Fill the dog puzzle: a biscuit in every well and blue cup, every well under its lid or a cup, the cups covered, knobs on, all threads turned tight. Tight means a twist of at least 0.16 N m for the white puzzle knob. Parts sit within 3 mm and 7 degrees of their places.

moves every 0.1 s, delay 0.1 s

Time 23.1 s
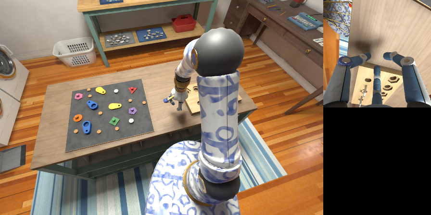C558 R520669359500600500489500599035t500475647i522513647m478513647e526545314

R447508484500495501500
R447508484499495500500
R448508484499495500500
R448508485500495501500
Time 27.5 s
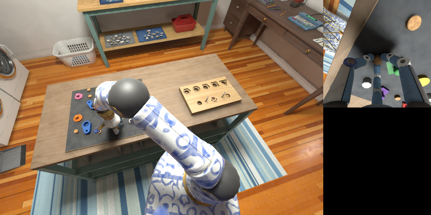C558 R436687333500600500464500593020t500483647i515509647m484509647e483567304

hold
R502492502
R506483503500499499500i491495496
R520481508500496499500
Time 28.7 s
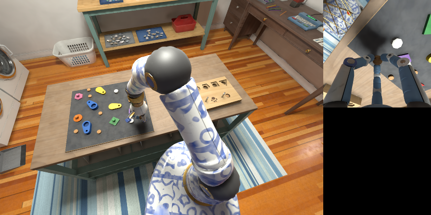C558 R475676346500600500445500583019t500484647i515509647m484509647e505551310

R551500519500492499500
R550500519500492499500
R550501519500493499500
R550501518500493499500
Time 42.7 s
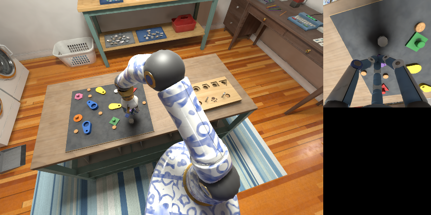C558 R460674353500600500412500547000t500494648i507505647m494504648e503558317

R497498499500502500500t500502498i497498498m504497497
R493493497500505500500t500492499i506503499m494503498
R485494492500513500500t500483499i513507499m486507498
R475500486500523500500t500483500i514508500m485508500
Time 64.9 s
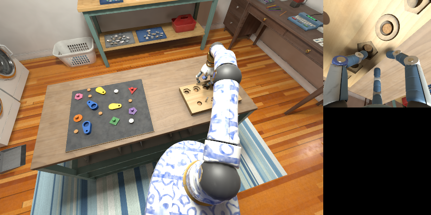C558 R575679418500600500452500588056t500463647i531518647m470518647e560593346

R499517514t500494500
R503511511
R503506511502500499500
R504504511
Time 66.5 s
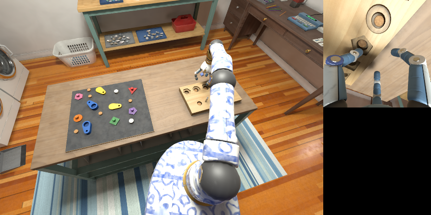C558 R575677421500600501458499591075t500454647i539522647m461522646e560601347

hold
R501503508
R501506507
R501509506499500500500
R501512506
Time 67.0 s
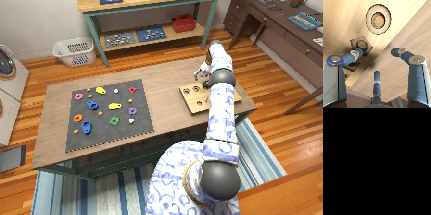C558 R575679421500600500458500591074t500455647i539522647m461522646e559601347

R501516507
R501517508
R502513509
R502508510
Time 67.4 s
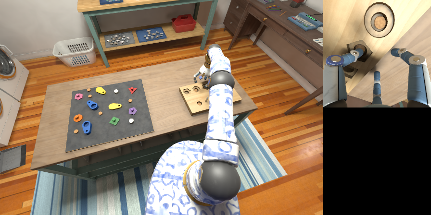C558 R574684420500600500458500591074t500455647i539522647m461522646e559604348

R502504512
R502502515501500500500t500499500
R503501518t500498500
R504499520
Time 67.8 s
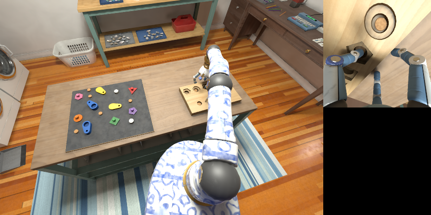C558 R574685420501600498458502591073t500456646i539522647m461522646e559607348

R503490520t500497501
R504481520t500496501
R504478519t500498501
R503485515t500501500
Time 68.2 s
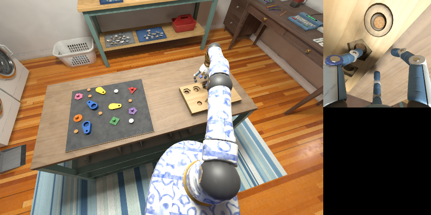C558 R574681421500600499458501591075t500453647i539523647m461522646e559607348

R503491514t500501500
R503493513
R503496512501500500500
hold
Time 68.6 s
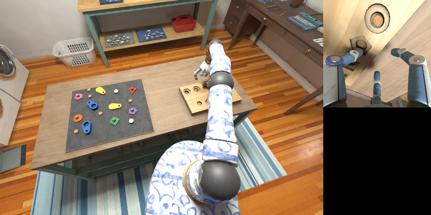C558 R574677422500600500458500591075t500454647i539522647m461522646e559605348

R502500511
hold
hold
R503502508500504500500
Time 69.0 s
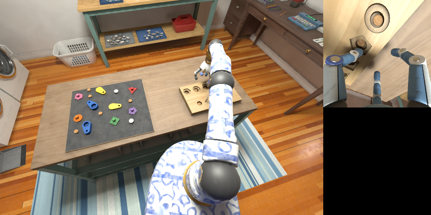C558 R574677422500600501458500591075t500454647i539522647m461522646e559604348

R504505506499508500500
R505509504499509500500
R505512504500509501500
R504514506
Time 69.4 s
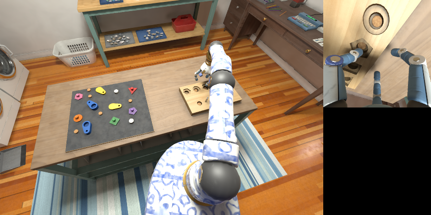C558 R576680420500600500470500595075t500454647i539523647m461522646e560602347

R502516508
R501514509499500500500
R501509509
R502504512
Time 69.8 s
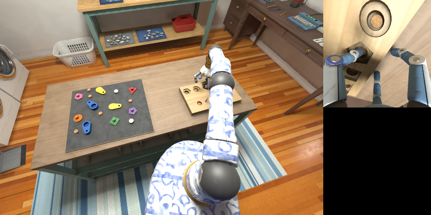C558 R576685420500600499471501596075t500454647i539523647m461522646e560605348

R503502515502500500500
R504501519
R504499521
R504490521
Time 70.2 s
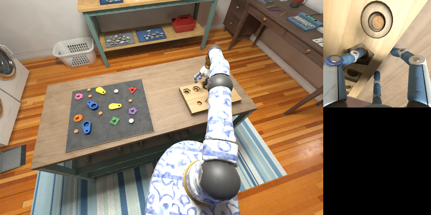C558 R576685419500600497471503596073t500457646i539523647m461522646e560609348

R504481521t500496501
R505479516504500500500
R505486506t500499500
R505491501t500501500
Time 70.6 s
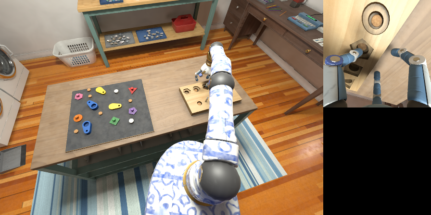C558 R576680420500600499471501596075t500453647i539523647m461522646e560605348

R504494498
R502498500499500500500
hold
hold
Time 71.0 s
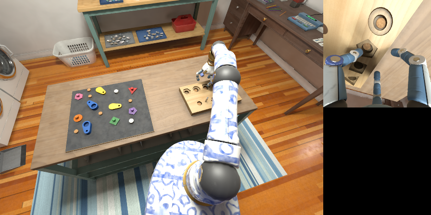C558 R577677418500600500471500596075t500454647i539523647m461522646e561595346

hold
hold
hold
R502502506
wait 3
R500503509
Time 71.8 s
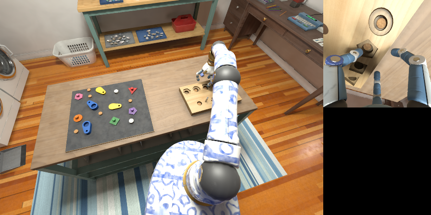C558 R577677418500600500471500596075t500454647i539523647m461522646e561595346

R498506511
R497510512
R498512512
R500515511
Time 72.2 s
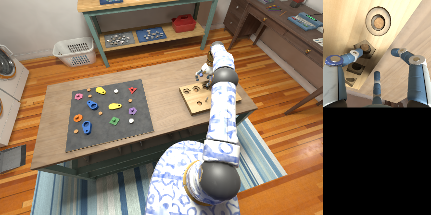C558 R576679419500600500471500596075t500454647i539523647m461522646e560599347

R501516510
R502514509
R502509509
R503505511
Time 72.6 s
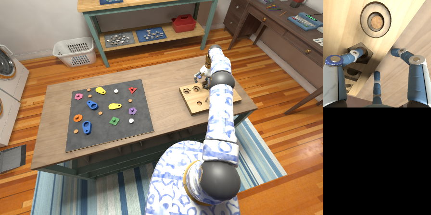C558 R575685420500600499471501596075t500455647i539523647m461522646e560605348

R503503514501500500500
R504502518
R504499521504501500500t500496501
R504490522
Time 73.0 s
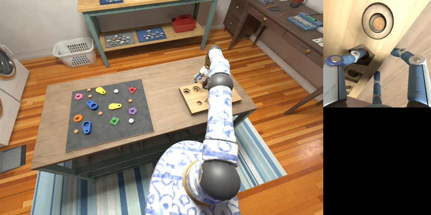C558 R576685419500600497471503596072t500458645i539523647m461522646e560608348

R504481521505500500500t500493502
R506479516504500500500
R506485506t500500501
R505491501t500502500
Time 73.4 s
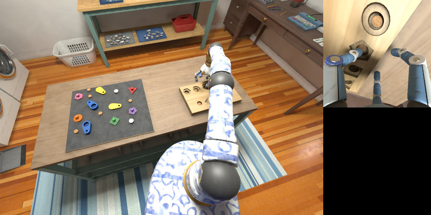C558 R576681420500600499471501596076t500453647i539523647m461522646e560604348

R503494498
R502498500
hold
hold
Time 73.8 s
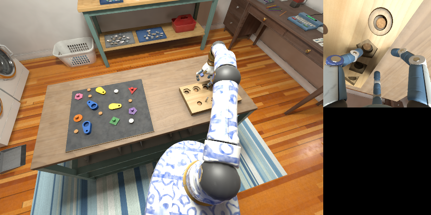C558 R577677417500600500471500596075t500454647i539523647m461522646e561595346

R499500493495495503500t500498500i503501500m498502500
R496499481491490505500t500495500i505503500m495503500
R496500476489488506500e502465489
R496502476489487507500
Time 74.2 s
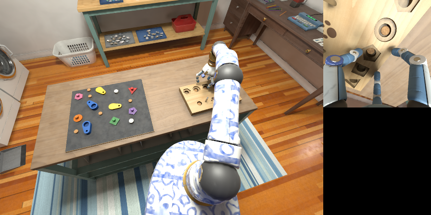C558 R576676412497600494464504593079t500452647i541524647m459524646e561592345

R496504476489487507500
R497506478490489507500
R498511488494493505500
R500515499
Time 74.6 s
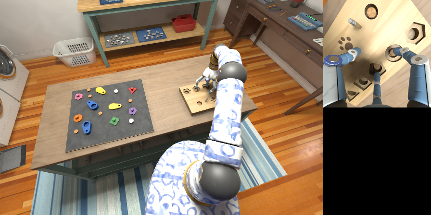C558 R574677400490597478447513584085t500450647i544525647m456525646e563590344

R501513504
R501509505
R502505506
R502504508
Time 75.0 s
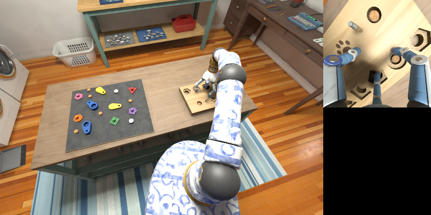C558 R573681398488596476445514582085t500450647i544525647m456525646e564592345

R502503509
R502501508
R502493506m497502501
R502485506500500500500
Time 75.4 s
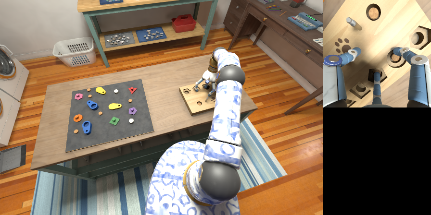C558 R573681399488596476445514582084t500450647i544525647m457525646e564594345

R501486504504500497500m500501500
R500491502509500495500m501500500
R499493501512500494500
R500494501511500494500
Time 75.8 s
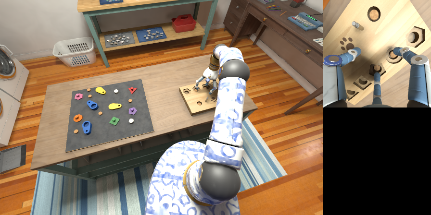C558 R574676399492598483446510583086t500450647i544525647m456526647e563584342

R500497502507500496500
hold
R501501504
hold
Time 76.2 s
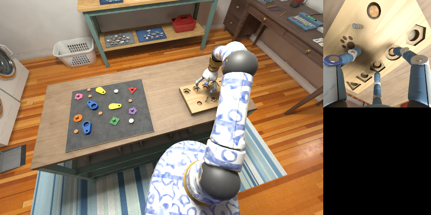C558 R574674399498600494446504584085t500450647i544525647m456526647e560574338

hold
hold
hold
R501501504
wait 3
R498493501t500505500i495497500m504497500
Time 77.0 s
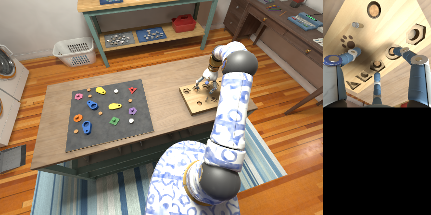C558 R574674399498600494446504584085t500450647i544525647m456526647e561574338

R495485497500501500500t500511500i491494500m509494500
R485485485500503500500t500512500i490494500m510494500
R475491473500504500500t500512500i489494500m510494500
R469497466500504499500t500513500i489494500m511494500
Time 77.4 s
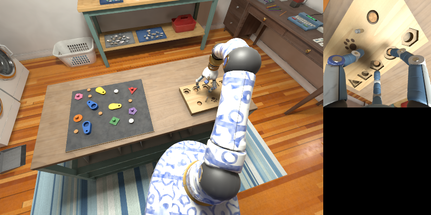C558 R569668394498600495448503586064t500461647i535520647m464520647e557564333

R466501463500505499500t500512500i489494500m511494500
R466504463500505500500t500506500i495497500m505497500
R466505463500505500500t500503500i495497500m505497500
R466506463500505500500t500505498i495497498m505497498
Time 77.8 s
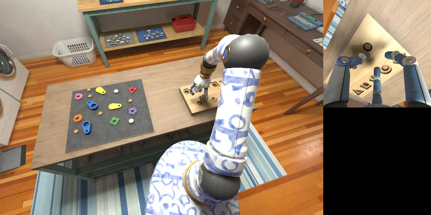C558 R554668377499600497455502589040t500473647i525514647m475515647e549552324

R466506463501505500500t500501500i498499500m503499500
R466506463500505500500m501499500
R467506465500505500500
R473505472500504500500
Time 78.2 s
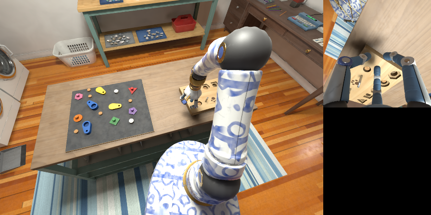C558 R541670363499600499461501592035t500475647i522513647m478513647e543546318

R480504480500503500500
R489503490
hold
hold
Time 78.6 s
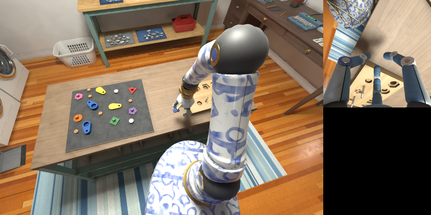C558 R532671353500600500465500594035t500475647i522513647m478513647e538543313

hold
hold
B500503501
B500507504
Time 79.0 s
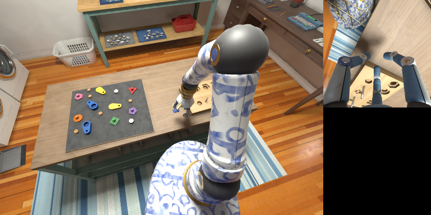C558 R532671353500600499465500594035t500475647i522513647m478513647e537543313

B500512507
B500518509
B501524510
B502529512
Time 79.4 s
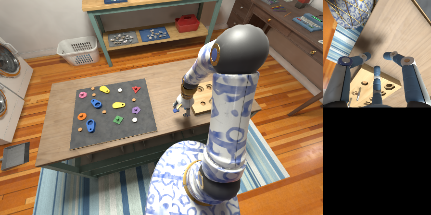C558 R532672352499600499465501594035t500474647i522513647m478513647e536543312

B502534515
B500537518
B498539521
B497542524
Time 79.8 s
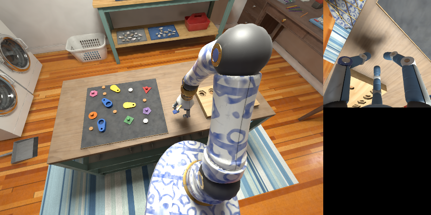C559 R531672347500600499465501594035t500475647i522513647m478513647e534541304

B496545525
B495547526
B496549527
B496550527
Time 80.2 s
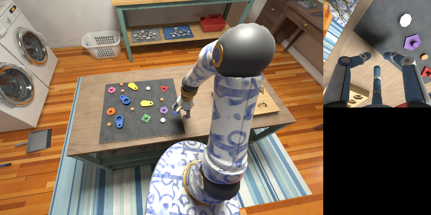C559 R531672346500600499465501594035t500475647i522513647m478513647e537541303

B496552528
B497552528
B498552527
B498550526
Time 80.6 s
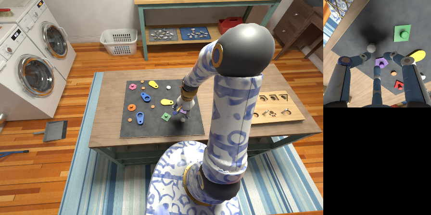C559 R531672346500600499465501594035t500475647i522513647m478513647e537541304

B497549526
B497548525
B498546524
B498542522
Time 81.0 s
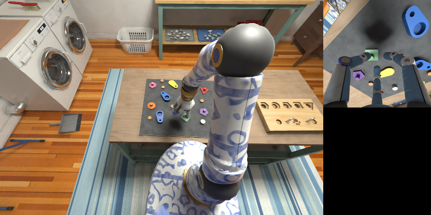C559 R531672346500600499465501594035t500475647i522513647m478513647e534541304

B498539520
B499535519
B499531517
B499527514
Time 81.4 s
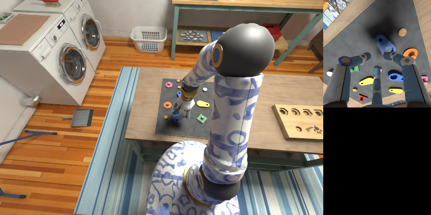C559 R532672346500600499465501594035t500475647i522513647m478513647e535541303

B499522511
B500517509
B500512506
B500507503
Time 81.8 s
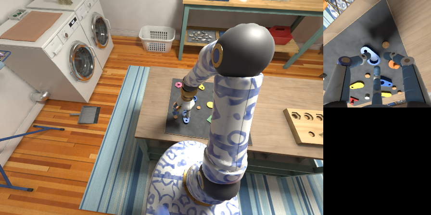C559 R531672346500600499465501594035t500475647i522513647m478513647e537541303

hold
hold
hold
hold
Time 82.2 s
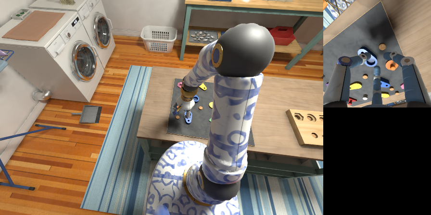C559 R531672346500600499465501594035t500475647i522513647m478513647e536541303

R492509501
R486518502
R487526503
R492530502501500500500
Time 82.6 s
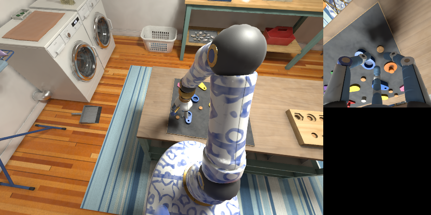C559 R528677347500600499465501594035t500474647i522513647m478513647e534545309

R496526500
R499518499
R500511499
R500507500
